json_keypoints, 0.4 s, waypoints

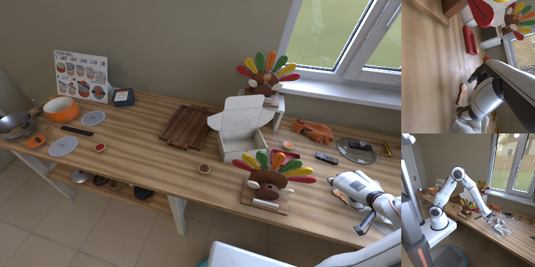R 530 -309 848, 32 -38 -87, 78 63 1, 58, tips 21 12 176, 21 121 178, 8 62 106, -14 57 94, -30 55 85. Base. Camera 18 177 1600, 66 19 -72, 28 -96 0
{"arm": {"points": [491.8, -264.1, 952.2, 500.1, -333.8, 847.4, 560.6, -284.9, 848.5], "thumb": [21.2, 12.3, 176.5], "index": [21.0, 121.2, 178.3], "middle": [8.5, 61.7, 105.9], "ring": [-14.2, 57.0, 94.3], "little": [-30.3, 55.2, 84.6]}, "base": [0.0, 0.0, 0.000]}

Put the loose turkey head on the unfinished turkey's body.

{"arm": {"points": [491.6, -263.9, 942.2, 499.9, -333.8, 837.4, 560.7, -284.6, 838.6], "thumb": [21.3, 12.0, 176.5], "index": [21.0, 121.5, 178.3], "middle": [8.5, 61.7, 106.0], "ring": [-14.2, 57.1, 94.5], "little": [-30.0, 55.2, 84.6]}}
